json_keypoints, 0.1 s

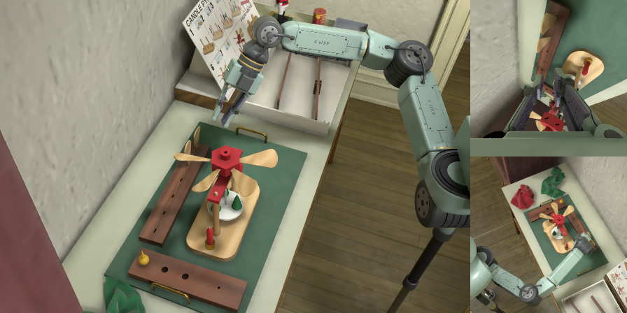R 753 -238 1004, 41 40 -82, -89 -4 -46, 19. Base. Camera 661 703 1910, 4 -66 -75, -100 -8 3
{"arm": {"points": [703.5, -286.3, 1102.7, 770.0, -237.7, 1013.2, 735.4, -239.1, 995.2]}, "base": [0.0, 0.0, 0.000]}

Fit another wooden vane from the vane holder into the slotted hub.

{"arm": {"points": [745.9, -299.8, 1085.5, 803.3, -251.5, 989.8, 766.6, -249.8, 976.6]}, "base": [0.1, 0.1, 0.000]}
